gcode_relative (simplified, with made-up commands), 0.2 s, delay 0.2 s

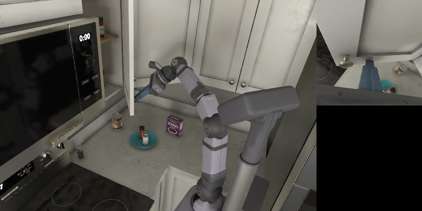R 513 -58 461, 63 30 -71, 54 -83 12, 0. Camera -101 659 996, 48 -71 -51, -81 -58 5

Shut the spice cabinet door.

G91 G1 X19.8 Y15.4 Z0.5 A0.3 B0.1 C-1.3 S0.2
